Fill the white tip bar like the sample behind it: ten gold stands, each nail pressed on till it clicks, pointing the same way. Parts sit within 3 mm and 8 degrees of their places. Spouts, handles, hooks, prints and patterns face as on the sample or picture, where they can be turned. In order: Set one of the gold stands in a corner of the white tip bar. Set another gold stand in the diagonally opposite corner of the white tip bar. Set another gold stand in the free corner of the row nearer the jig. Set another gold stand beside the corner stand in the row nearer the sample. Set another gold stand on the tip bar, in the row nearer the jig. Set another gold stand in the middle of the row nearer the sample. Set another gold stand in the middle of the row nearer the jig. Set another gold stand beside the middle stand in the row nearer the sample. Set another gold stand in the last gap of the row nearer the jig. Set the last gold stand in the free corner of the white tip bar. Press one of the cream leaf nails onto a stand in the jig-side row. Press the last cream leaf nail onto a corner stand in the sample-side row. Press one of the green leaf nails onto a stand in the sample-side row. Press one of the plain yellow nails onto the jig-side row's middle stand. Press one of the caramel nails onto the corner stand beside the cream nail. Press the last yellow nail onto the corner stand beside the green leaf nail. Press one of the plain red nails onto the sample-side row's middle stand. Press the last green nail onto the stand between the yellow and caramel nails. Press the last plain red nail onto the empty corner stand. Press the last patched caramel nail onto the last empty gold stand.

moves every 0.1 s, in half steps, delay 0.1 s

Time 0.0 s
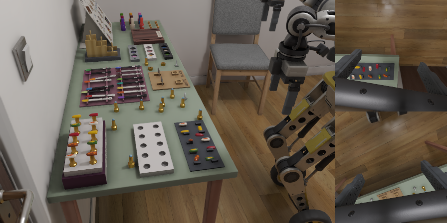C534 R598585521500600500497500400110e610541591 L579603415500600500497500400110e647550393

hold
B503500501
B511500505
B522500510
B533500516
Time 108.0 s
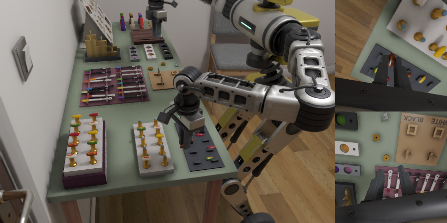C534 R489614568500600500549500413027e536572621 L510638407500600500463500593012e576582378

L437516475498544500500e455500518
L458522482
L479516491500504502500
hold
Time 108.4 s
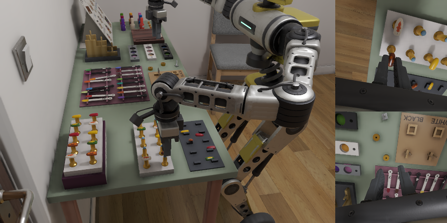C534 R489614568500600500549500413027e536572621 L500641403501600500482500598012e568583381

hold
hold
L502508500
L502516498
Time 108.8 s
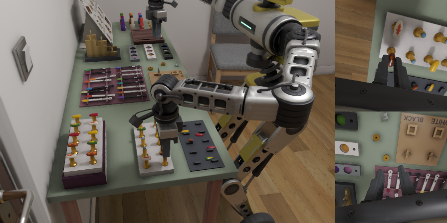C534 R489614568500600500549500413027e536572621 L500642403500600500483500598012e569583381

L502520498
L500520500
L502522500
L502528500
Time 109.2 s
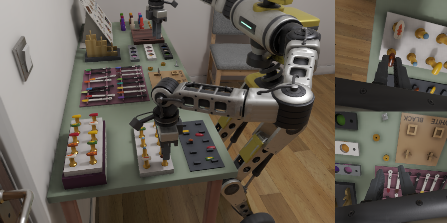C534 R490614568500600500549500413027e536572621 L500644403499600500483500598012e569584381

L502536500
L504542501
hold
L504540501501500496500
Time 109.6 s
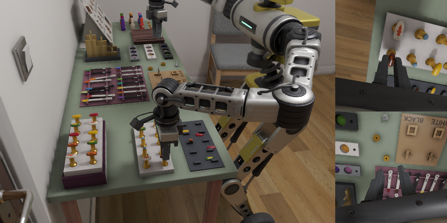C534 R490614568500600500549500413027e536572621 L500644403498600499482500598012e569584381

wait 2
L504520501
L504504501501500496513
L504500501
hold
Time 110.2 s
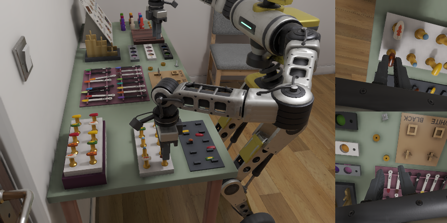C534 R489615568500600500549500413027e536572621 L500644403500600499482501598024e569584381

hold
L500496500500498500500
L501480504500484500500
L506462515500466500517
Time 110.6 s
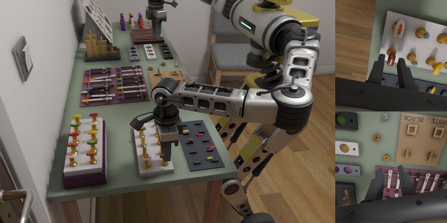C534 R489614568500600500549500413027e536572621 L501644403500600499480501598025e569584381

L515468536500448500500
L522484556500436500500e498490500
L525496562500430500500
L523498562500428500500
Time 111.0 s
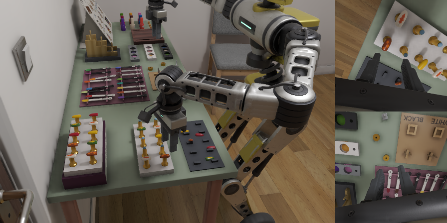C534 R489614568500600500549500413027e536572621 L504638411500600499449501586042e569582380

L524500560500426500500
L524502558500426500500
L524502560500426500500
L523500562502426500500
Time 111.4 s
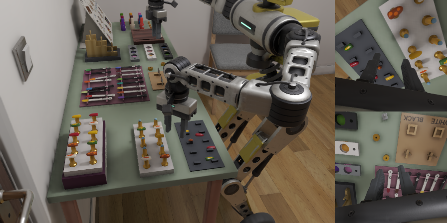C534 R489614568500600500549500413027e536572621 L509638424500600499412500547042e567583381

L527500566502428500500
L529506569500430498500e474504514
L525528562500446498500
L521550549500466500500
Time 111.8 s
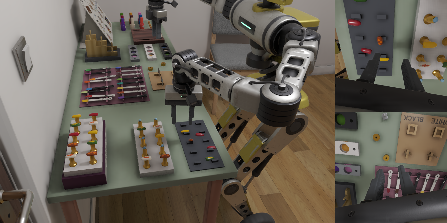C534 R489614568500600500549500413027e536572621 L515639440500600499400500491042e561585385

L512554526500484500500
L505542509
L500524500
hold
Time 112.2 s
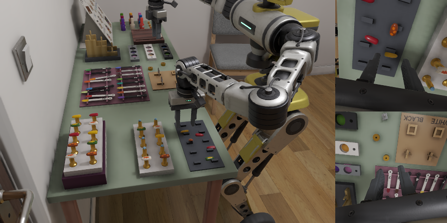C534 R489614568500600500549500413027e536572621 L517648445500600499402500480042e559589387

hold
hold
L498496498488500498500
L498494498475500494500
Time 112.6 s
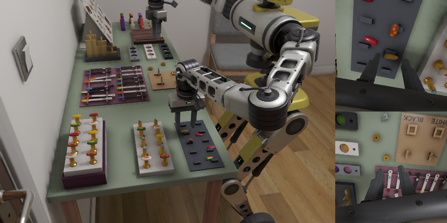C534 R489614568500600500549500413027e536572621 L517649444500600499402500480042e559590387

L498494502463500493500
L500496502459500492500
L499500504467500493500e449486545
L499504504478500497500
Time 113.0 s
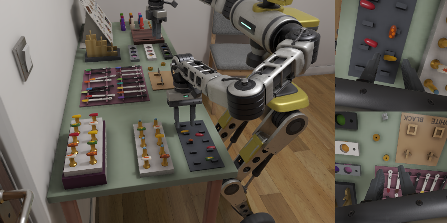C534 R489614568500600500549500413027e536572621 L517648445506596472402500480042e549589395

hold
L500500502498500500500
L500500500
hold
hold
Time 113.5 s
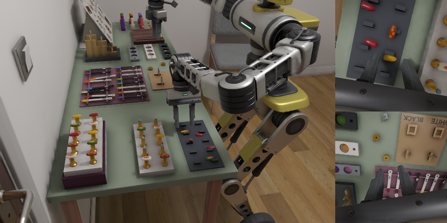C534 R489614568500600500549500413027e536572621 L517649445507594466402500480042e544587399

hold
L500502500
hold
L500502500
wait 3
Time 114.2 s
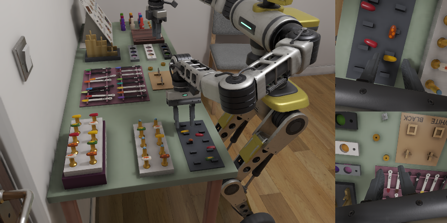C534 R489614568500600500549500413027e536572621 L517649445507594466402500480042e544587399

L502512498
L503524496
L501528496
L501522496e500504502
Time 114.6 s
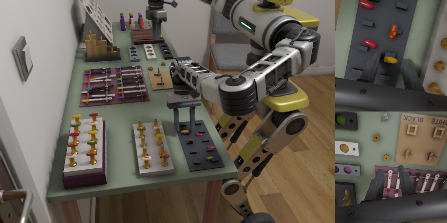C534 R489614568500600500549500413027e536572621 L517653444507594466402500480042e545589399

L500514498
L500506500
L500504500
L500504500500500500460
L500504500500500500460
